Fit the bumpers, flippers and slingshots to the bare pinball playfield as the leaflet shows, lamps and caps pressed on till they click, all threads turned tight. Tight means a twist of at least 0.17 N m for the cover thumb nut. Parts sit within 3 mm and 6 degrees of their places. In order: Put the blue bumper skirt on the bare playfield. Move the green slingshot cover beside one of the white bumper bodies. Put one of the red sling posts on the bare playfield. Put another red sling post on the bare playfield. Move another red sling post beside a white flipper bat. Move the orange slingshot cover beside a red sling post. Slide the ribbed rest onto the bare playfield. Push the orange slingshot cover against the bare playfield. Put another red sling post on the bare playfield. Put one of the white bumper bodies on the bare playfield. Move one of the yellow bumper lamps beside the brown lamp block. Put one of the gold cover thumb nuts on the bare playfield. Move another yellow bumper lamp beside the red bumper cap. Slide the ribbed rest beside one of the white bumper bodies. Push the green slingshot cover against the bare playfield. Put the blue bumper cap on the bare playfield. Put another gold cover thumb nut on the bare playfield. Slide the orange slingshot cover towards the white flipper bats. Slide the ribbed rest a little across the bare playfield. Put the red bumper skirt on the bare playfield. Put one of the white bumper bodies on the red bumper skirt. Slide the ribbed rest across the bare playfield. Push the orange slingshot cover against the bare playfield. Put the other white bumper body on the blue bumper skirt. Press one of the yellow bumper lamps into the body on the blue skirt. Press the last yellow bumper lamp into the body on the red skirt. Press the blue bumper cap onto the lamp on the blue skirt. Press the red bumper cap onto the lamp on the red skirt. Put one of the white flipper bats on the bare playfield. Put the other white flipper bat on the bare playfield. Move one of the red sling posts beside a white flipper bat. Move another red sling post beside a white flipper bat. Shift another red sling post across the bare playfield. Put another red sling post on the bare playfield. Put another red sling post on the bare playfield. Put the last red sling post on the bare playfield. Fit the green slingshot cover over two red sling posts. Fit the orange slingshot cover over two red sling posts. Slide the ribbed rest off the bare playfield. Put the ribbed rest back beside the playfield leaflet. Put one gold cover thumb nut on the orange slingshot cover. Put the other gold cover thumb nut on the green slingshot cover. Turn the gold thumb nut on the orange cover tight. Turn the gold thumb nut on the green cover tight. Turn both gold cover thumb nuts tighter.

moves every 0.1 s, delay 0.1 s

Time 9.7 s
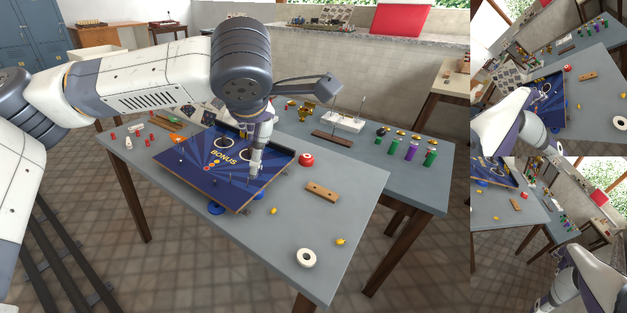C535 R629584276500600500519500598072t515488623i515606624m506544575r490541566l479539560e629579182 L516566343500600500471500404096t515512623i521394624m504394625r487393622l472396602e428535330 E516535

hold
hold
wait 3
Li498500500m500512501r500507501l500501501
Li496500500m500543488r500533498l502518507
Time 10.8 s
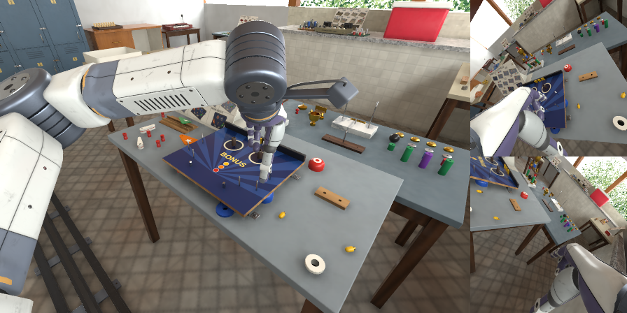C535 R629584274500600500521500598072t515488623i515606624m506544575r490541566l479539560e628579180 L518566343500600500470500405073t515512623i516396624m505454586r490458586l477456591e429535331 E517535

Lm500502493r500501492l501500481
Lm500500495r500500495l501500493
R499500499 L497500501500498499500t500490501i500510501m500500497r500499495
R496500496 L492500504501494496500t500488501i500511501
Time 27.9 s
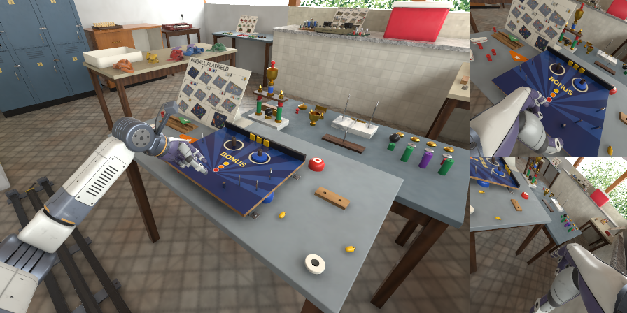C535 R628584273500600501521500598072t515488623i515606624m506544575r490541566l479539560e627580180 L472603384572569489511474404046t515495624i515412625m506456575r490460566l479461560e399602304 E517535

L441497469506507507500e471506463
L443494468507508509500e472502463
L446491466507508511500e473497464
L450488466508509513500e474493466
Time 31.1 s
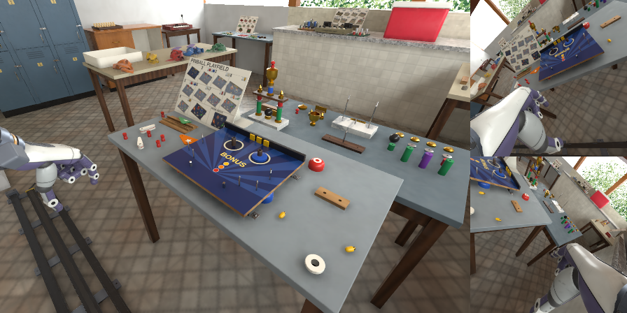C535 R628585276499600503518497598072t515488623i515606624m506544575r490541566l479539560e628581181 L419584339500600500461500408046t515495624i515412625m506456575r490460566l479461560e368584266 E517535

R500506514505496501500e499507504
R499507517505496501500e500509506
R499507519507496501500e499511508
R498507522508495501500e500510509
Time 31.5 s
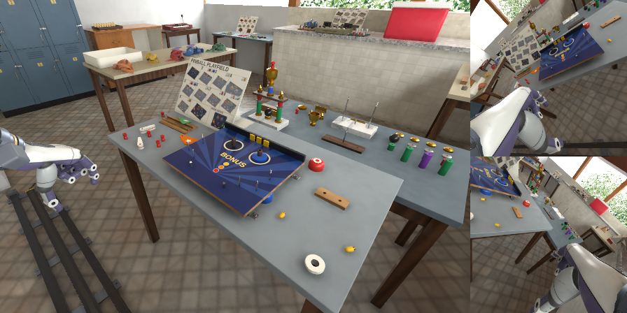C535 R628588283497599510513490599072t515488623i515606624m506544575r490541566l479539560e628585183 L419584339500600500461500408046t515495624i515412625m506456575r490460566l479461560e368584265 E517535

R497508524508494501500e500512510
R495508527508494501500e500513513
R494508529509494501500e500512514
R493509531510493500500e499513515
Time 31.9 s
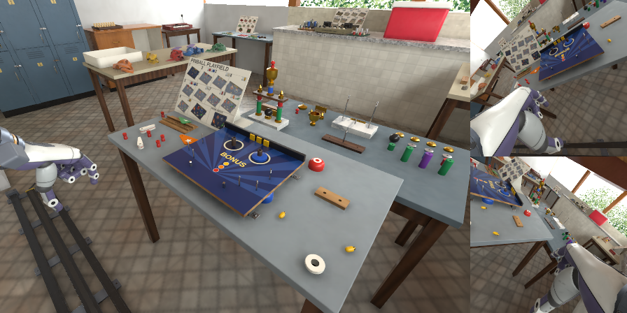C535 R626591295495597522504478597072t515488623i515606624m506544575r490541566l479539560e628589188 L419584339500600500461500408046t515495624i515412625m506456575r490460566l479461560e368584265 E517535

R491509533511493499500e499514516
R488508536512492499500e499514519
R486507538512492499500e500513521
R484506539512492498500e500512523
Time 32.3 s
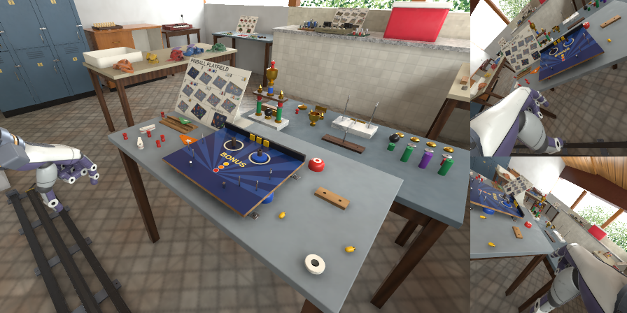C535 R622594308493594534495466594072t515488623i515606624m506544575r490541566l479539560e628593195 L419584339500600500461500408046t515495624i515412625m506456575r490460566l479461560e368584266 E517535

R481505540512492497500e500511524
R478505541513491497500e500510526
R475504542513490496500e500508527
R473503542514490495500e500506529
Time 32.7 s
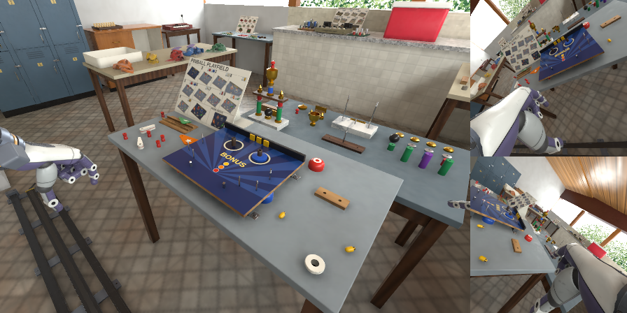C535 R614596324492588548482452586072t515488623i515606624m506544575r490541566l479539560e629597206 L419584339499600500461500408046t515495624i515412625m506456575r490460566l479461560e368584266 E517535

R470500542514491494500e500504530
R468500541514491493500e501502531
R465498539514490492500e501499532
R464498537515490491500e501496531
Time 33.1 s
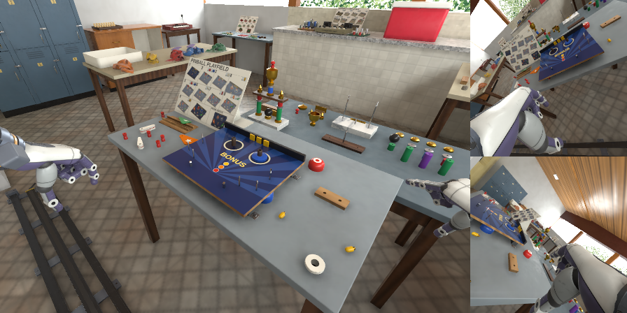C535 R602595341494578562466440572072t515488623i515606624m506544575r490541566l479539560e629597218 L419584339499600500461500408046t515495624i515412625m506456575r490460566l479461560e368584266 E517535

R462497535515490490500e500493532
R462497533515491489500e500491532
R462496530515491489500e500488532
R462497527515490488500e500486531
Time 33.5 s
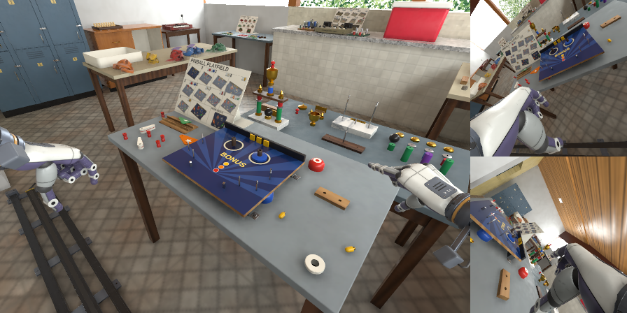C535 R588594355495566575448434554072t515488623i515606624m506544575r490541566l479539560e629594231 L419584339499600500461500408046t515495624i515412625m506456575r490460566l479461560e368584266 E517535

R463497524514490487500e500484530
R465497521514491487500e500482528
R468497518514491486500e500479527
R470497515515491486500e499477525
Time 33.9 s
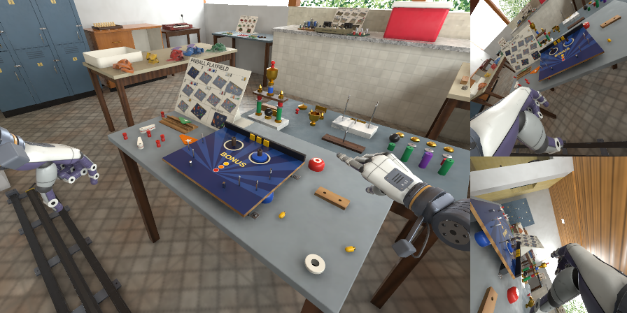C535 R574592364496551586430437534072t515488623i515606624m506544575r490541566l479539560e629587242 L419584339500600500461500408046t515495624i515412625m506456575r490460566l479461560e368584265 E517535

R473498513514492485500e499476524
R477499510514492485500e499475522
R480499508513492485500e499474520
R483500506513492485500e498473519
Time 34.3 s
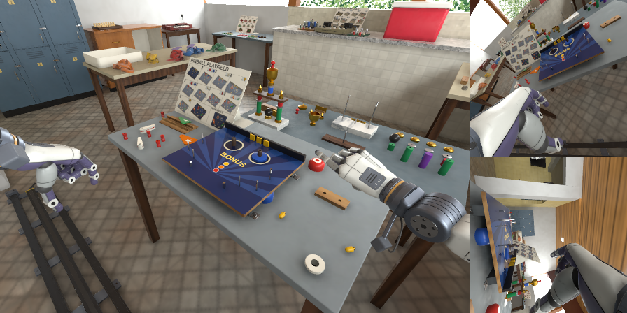C535 R564591369495535594416449515072t515488623i515606624m506544575r490541566l479539560e629578251 L419584339500600500461500408046t515495624i515412625m506456575r490460566l479461560e368584265 E517535

R488499505512493486500e498471517
R491500504512494486500e498473514
R495499503512494486500e498474512
R497500502511494487500e498474510
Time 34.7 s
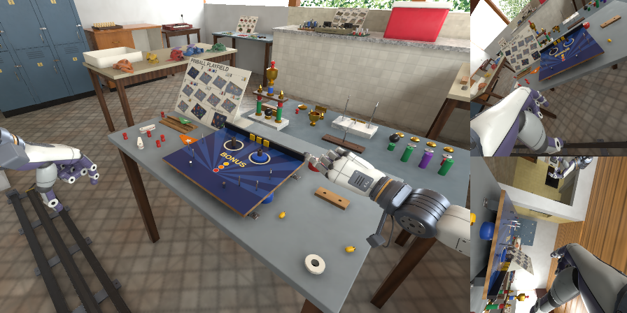C535 R561590371491519598406467498072t515488623i515606624m506544575r490541566l479539560e628568257 L419584339500600500461500408046t515495624i515412625m506456575r490460566l479461560e368584265 E517535

R500500501510494488500e498474508
R501499500509495488500e498477506
R504499500508496489500e498479505
R504499499507496490500e497480505 Le500499500
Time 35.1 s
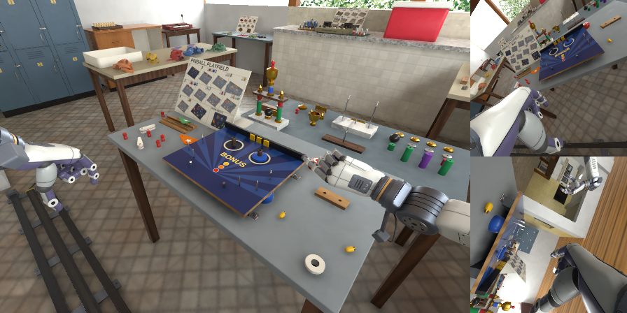C535 R561589371488509599402481489072t515488623i515606624m506544575r490541566l479539560e628559260 L419584339500600500461500408046t515495624i515412625m506456575r490460566l479461560e368584265 E517535

R505499499507496491500e498481503
R506498499506497492500e498483502
R506498499505497493500e498486502
R505499499504498494500e498489502
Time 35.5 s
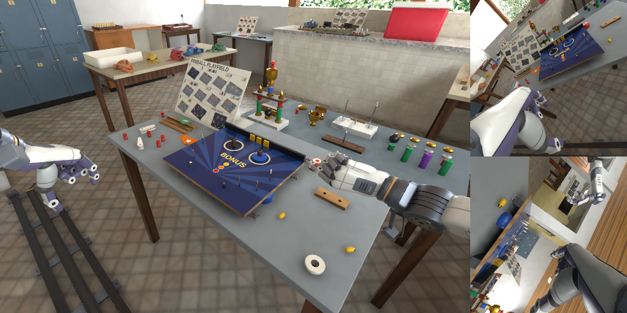C535 R563588371484503599402494484072t515488623i515606624m506544575r490541566l479539560e627552261 L419584339500600500461500408046t515495624i515412625m506456575r490460566l479461560e368584265 E517535

R504498500503498495500e498490502
R504499500502499497500e499494501
R503499500502499498500e499496501
hold
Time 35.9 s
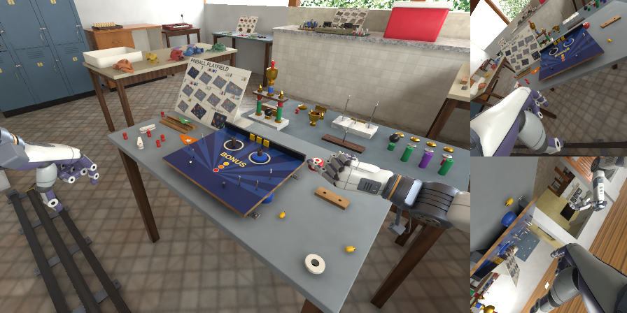C535 R564588371482500598402499482072t515488623i515606624m506544575r490541566l479539560e626549261 L419584339500600500461500408046t515495624i515412625m506456575r490460566l479461560e368584265 E517535

hold
hold
R500506500
R500514500
R500527500
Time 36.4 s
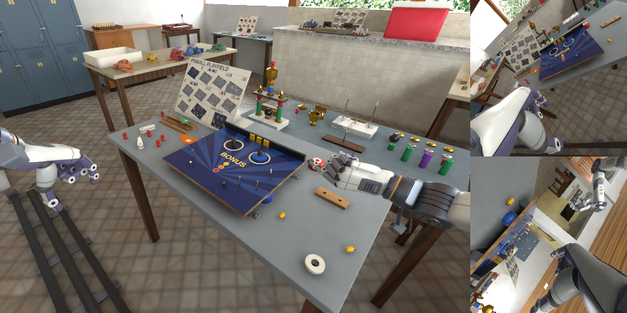C535 R564590371481500598402500481072t515488623i515606624m506544575r490541566l479539560e626551262 L419584339500600500461500408046t515495624i515412625m506456575r490460566l479461560e368584265 E517535

R500535500
R500533500
R500522500e497509505
R500510500500500499500e497501503
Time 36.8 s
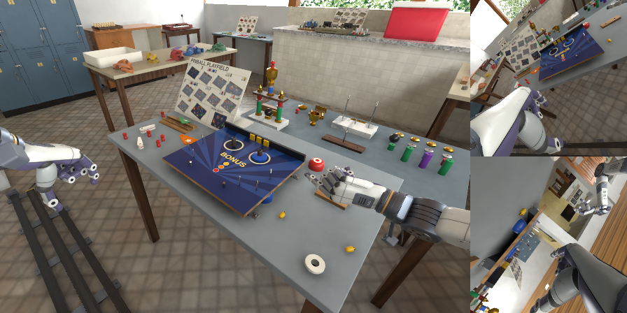C535 R564602371481500598402500481072t515488623i515606624m506544575r490541566l479539560e625558264 L419584339500600500461500408046t515495624i515412625m506456575r490460566l479461560e367584265 E517535

hold
R500501500
hold
L500500500
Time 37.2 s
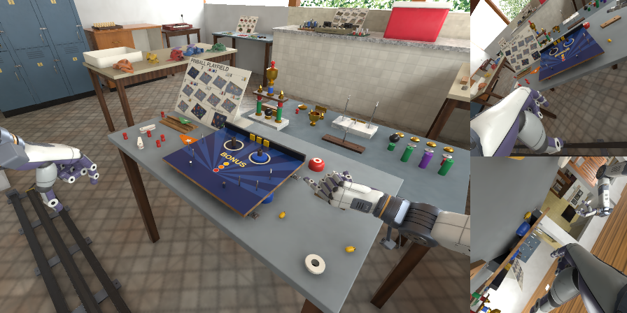C535 R564603371481500598402500481072t515488623i515606624m506544575r490541566l479539560e625557264 L419584339500600500461500408046t515495624i515412625m506456575r490460566l479461560e368584265 E517535

hold
R500498500
R500493500
R500486500
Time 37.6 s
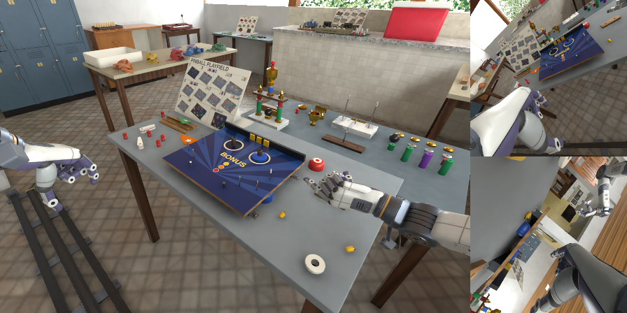C535 R564602371481500598402500481072t515488623i515606624m506544575r490541566l479539560e625557264 L418584339500600500461500408046t515495624i515412625m506456575r490460566l479461560e368584265 E517535

R500474500
R500465500
R500467500
R500477500
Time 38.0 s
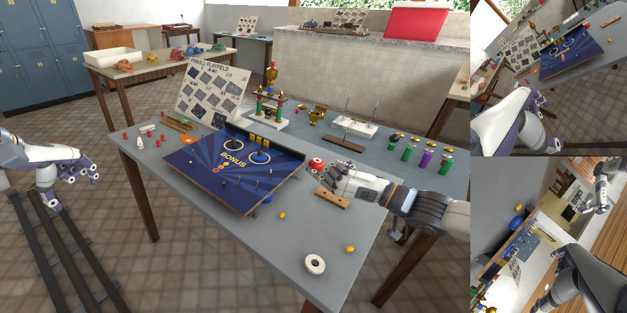C535 R564590371482500598402500482072t515488623i515606624m506544575r490541566l479539560e626551262 L418584339500600500461500408046t515495624i515412625m506456575r490460566l479461560e368584265 E517535

R500489500
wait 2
R500500500
hold
B501501498
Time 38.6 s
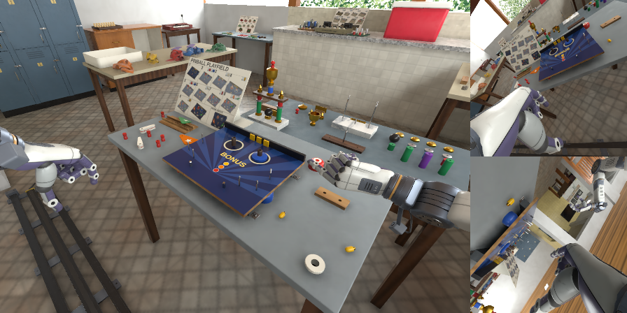C535 R564588371481500598402500481072t515488623i515606624m506544575r490541566l479539560e626549261 L418584339500600500461500408046t515495624i515412625m506456575r490460566l479461560e368584265 E517535

B503505494
B506512487
B509519480
B512526473
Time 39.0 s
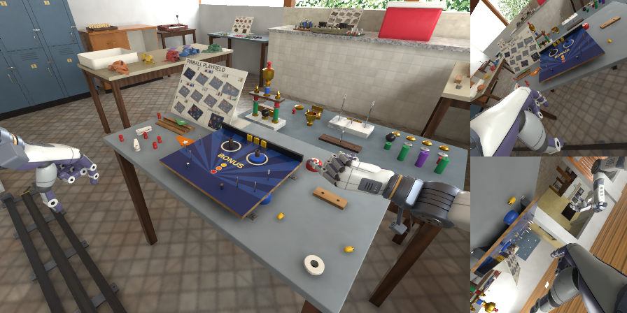C535 R564588371481500598402500481072t515488623i515606624m506544575r490541566l479539560e626549261 L418583339499600500461500408046t515495624i515412625m506456575r490460566l479461560e367584266 E517535

B515533466
B517540460
B518545454
L499501501 B518551449
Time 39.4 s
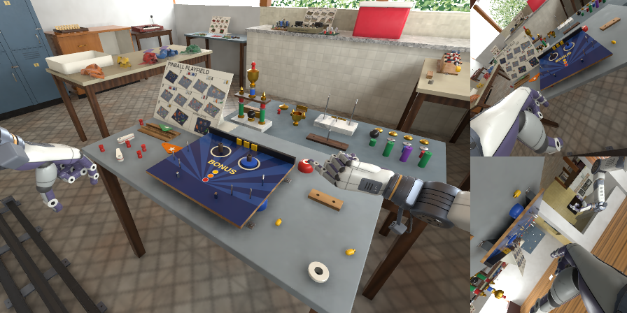C535 R564588371481500598402500481072t515488623i515606624m506544575r490541566l479539560e626549261 L418584339499600500461500408046t515495624i515412625m506456575r490460566l479461560e367584266 E517535

B518557445
B517563441
B515567438
R499500501 B513570436
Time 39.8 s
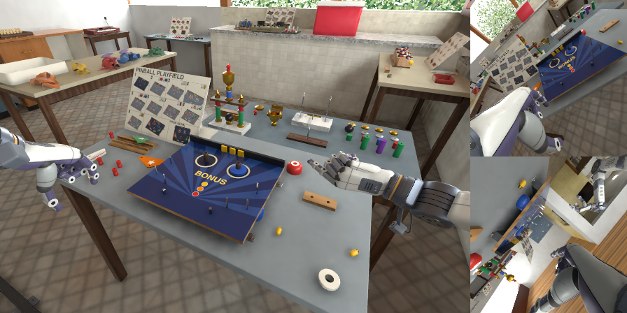C535 R564588371481500598402500481072t515488623i515606624m506544575r490541566l479539560e626549261 L418584339499600500461499408046t515495624i515412625m506456575r490460566l479461560e367583265 E517535

B511573434
B507574434
B503575433
B500574434
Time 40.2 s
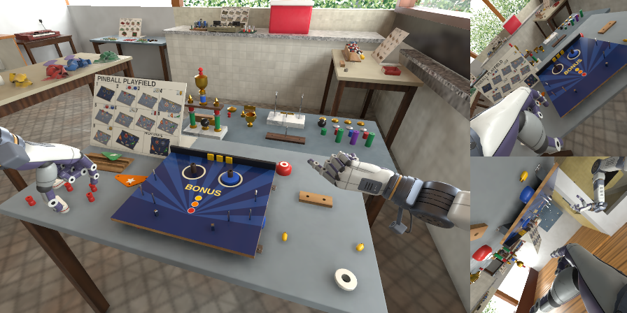C535 R564588371481500598402500481072t515488623i515606624m506544575r490541566l479539560e629549263 L419584339499600500461499408046t515495624i515412625m506456575r490460566l479461560e370583261 E517535

B497573435
B493569437
B490565440
B489558445
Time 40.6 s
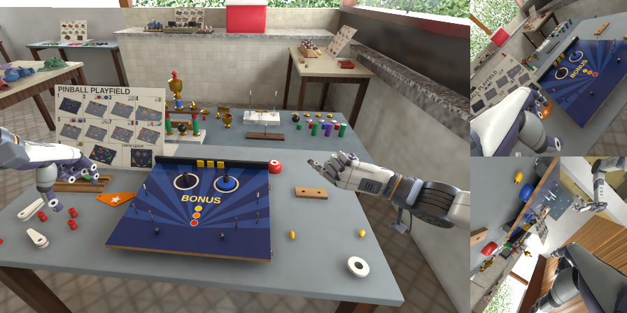C535 R565588371481500598402501481072t515488623i515606624m506544575r490541566l479539560e627549261 L419584339500600499461499408046t515495624i515412625m506456575r490460566l479461560e368583265 E517535

B488553449
B487547454
B486541459
B488534466
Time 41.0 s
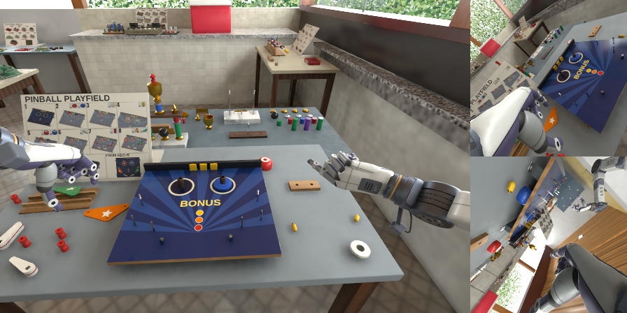C535 R564588371481500598402501481072t515488623i515606624m506544575r490541566l479539560e627549261 L419584339500600499461499408046t515495624i515412625m506456575r490460566l479461560e368583265 E517535

B490527472
B492520479
B494513485
B497506492
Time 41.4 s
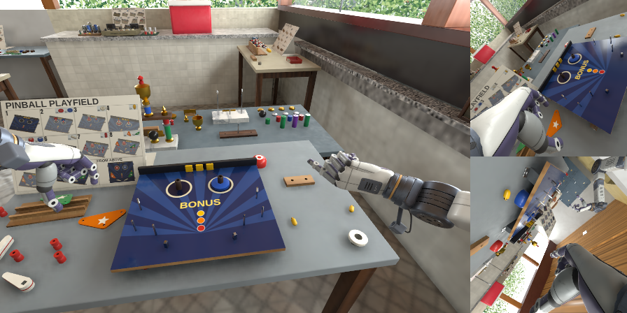C535 R564588371481500598402501481072t515488623i515606624m506544575r490541566l479539560e627549261 L419584339500600500461500408046t515495624i515412625m506456575r490460566l479461560e368584265 E517535

hold
hold
hold
hold
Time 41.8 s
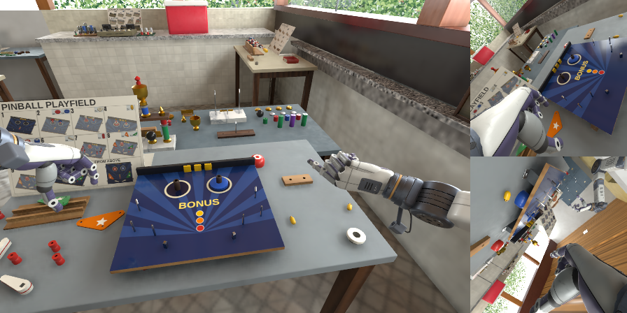C535 R564588371481500598402500481072t515488623i515606624m506544575r490541566l479539560e626549261 L418584339500600500461500408046t515495624i515412625m506456575r490460566l479461560e367584265 E517535

hold
hold
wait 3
R499500500500500501500
R498500500499501502500
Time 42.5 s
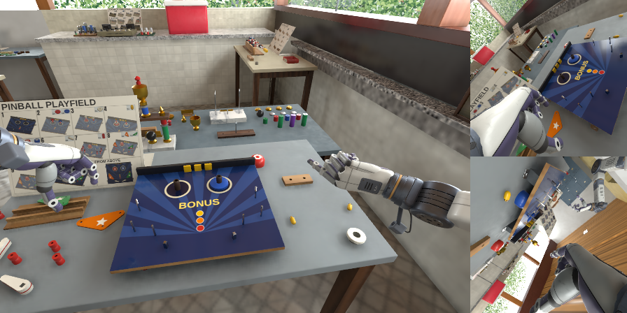C535 R564588371481500598402500481072t515488623i515606624m506544575r490541566l479539560e626550261 L419584339500600500461500408046t515495624i515412625m506456575r490460566l479461560e368584265 E517535

R497501501498501503500
R497501501497502504500e501509500
R496501501496502505500
R496502501495503506500e503515497
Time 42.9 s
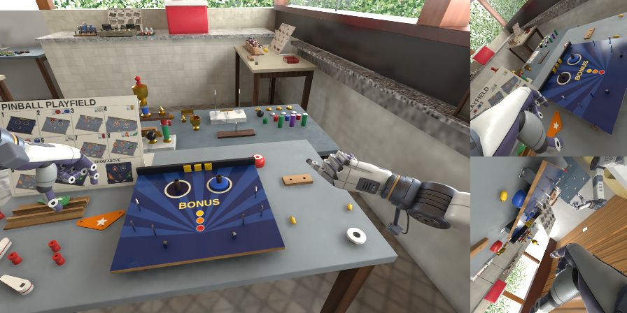C535 R563588371483502599402495483072t515488623i515606624m506544575r490541566l479539560e627552261 L419584339500600500461500408046t515495624i515412625m506456575r490460566l479461560e368584265 E517535

R496501501495503507500e503516496
R496502501494504509500e502518497
R496501501493504510500e502518496
R496501501492504511500e503520494
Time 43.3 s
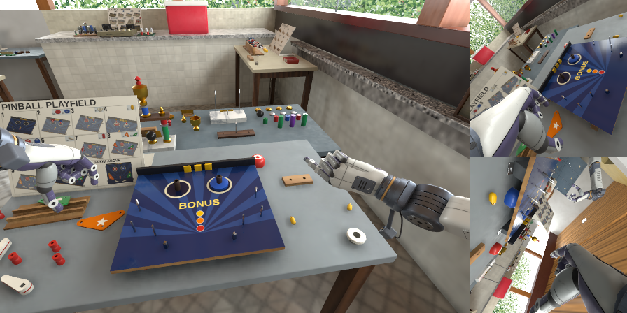C535 R561589372488509599402482489072t515488623i515606624m506544575r490541566l479539560e628558260 L419583339500600500461500408046t515495624i515412625m506456575r490460566l479461560e367583266 E517535

R499501500491505511500e503521493
R501501499490506512500e503523491
R504500499490506513500e503525489
R506501498489506514500e502526489
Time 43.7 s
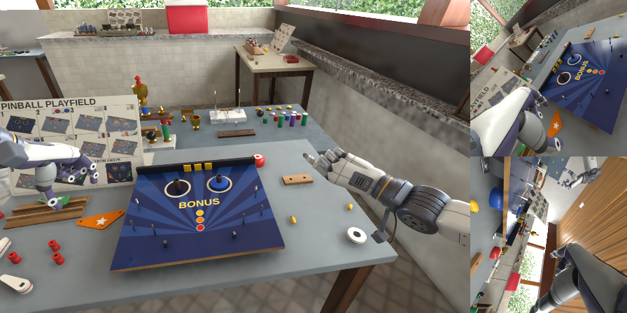C535 R562590372492519598405468499072t515488623i515606624m506544575r490541566l479539560e629567256 L418584339500600500461500408046t515495624i515412625m506456575r490460566l479461560e368584265 E517535

R509501497489507514500e502526487
R512500495488507514500e502526485
R516501494488508515500
R520501492487508515500
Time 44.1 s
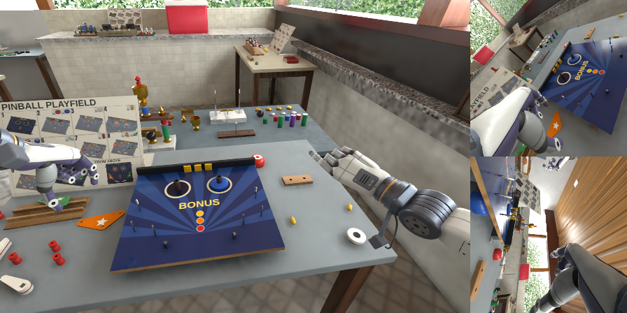C535 R566591370496533594414451513072t515488623i515606624m506544575r490541566l479539560e629578251 L419584339500600500461500408046t515495624i515412625m506456575r490460566l479461560e368584265 E517535

R524502490486509515500
R527502488487508515500
R529504485487509515500
R533503483486509515500e501521473
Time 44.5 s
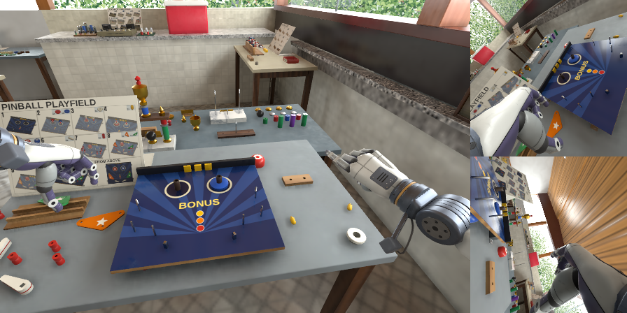C535 R577592365498550586430437535072t515488623i515606624m506544575r490541566l479539560e630586241 L419584339500600500461500408046t515495624i515412625m506456575r490460566l479461560e368584265 E517535

R535504480486509514500e500521471
R537503477486510514500e501516469
R538504474486510513500e499516469
R539504471486510512500e499513468
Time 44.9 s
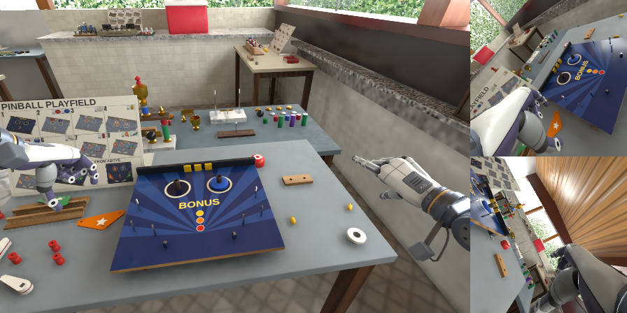C535 R590594355497566575449434555072t515488623i515606624m506544575r490541566l479539560e630594230 L418584339500600500461500408046t515495624i515412625m506456575r490460566l479461560e368584265 E517535

R538504468486510511500e499510468
R538503465486510510500e499508468
R537502463486510510500e499505468
R535501462486510509500e499503468
